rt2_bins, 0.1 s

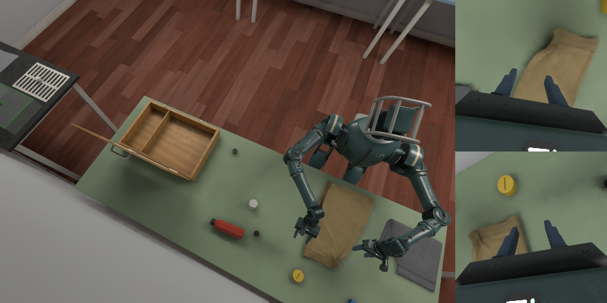R 668 -141 908, 51 7 -86, -5 -99 -12, 53. L 597 153 907, 20 -20 -96, -3 -98 20, 57. Base. Camera 906 -432 2235, -36 -19 -91, -44 90 -1

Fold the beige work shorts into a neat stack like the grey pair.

0 131 134 125 131 131 130 132 140 122 124 127 119 131 113 128 128 128
